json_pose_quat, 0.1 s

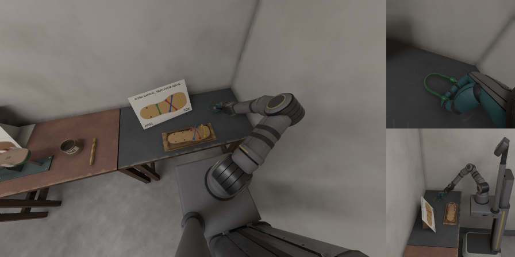R 528 -164 13, 17 30 -94, 88 -48 1, 2, tips 13 28 104, 13 48 105, 5 37 57. Base. Camera 5 142 740, 49 -12 -86, -24 -97 0
{"arm": {"position": [0.528, -0.164, 0.013], "rotation": [0.084, -0.846, -0.503, -0.153], "gripper": 0.002, "thumb": [0.013, 0.028, 0.104], "index": [0.013, 0.048, 0.105], "middle": [0.005, 0.037, 0.057]}, "base": [0.000, 0.000, 0.000]}

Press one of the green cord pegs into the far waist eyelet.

{"arm": {"position": [0.529, -0.164, 0.014], "rotation": [0.081, -0.846, -0.504, -0.156], "gripper": 0.000, "index": [0.013, 0.047, 0.106], "middle": [0.005, 0.037, 0.056]}}
